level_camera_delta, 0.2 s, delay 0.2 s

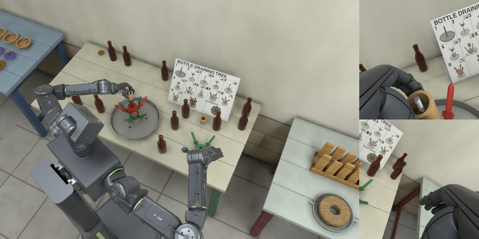R 114 1291 620, 0 100 0, 70 0 71, 81, tips 13 -10 103, 18 89 104, 3 90 105, -11 90 102, -24 88 86. L -308 1459 1116, 37 93 -9, -29 2 -96, 31, tips 12 -17 105, 20 -60 105, 5 -62 105, -9 -36 47, -18 -35 43. Base. Camera 1727, -1 84 54, 100 1 0

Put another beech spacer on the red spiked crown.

R500500500 L499570500500500500485t501487497i498505499m500508497r500500500l500500500 B500500500
